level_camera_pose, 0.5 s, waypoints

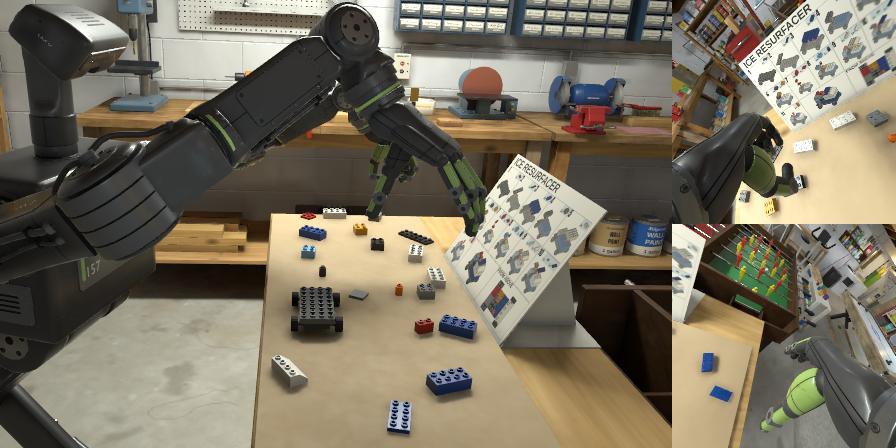R 113 227 692, 0 100 0, 97 0 -24, 96, tips 15 -12 123, 21 106 124, 4 106 125, -13 107 122, -28 104 102. L 141 363 1320, 0 100 0, -99 0 -16, 18, tips 17 -24 107, 17 -69 108, 6 -44 75, -10 -40 66, -21 -39 59. Base. Camera 563, 2 33 94, 100 -5 0
R528557423500600500597500476096t500500500i500500500m500500500r500500500l500500500 L535591580500600500401500484018t500500500i500500500m500500500r500500500l500500500 B500500500

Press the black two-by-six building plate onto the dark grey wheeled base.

L546606600500600500410500456014t500498499i501504499m500500499
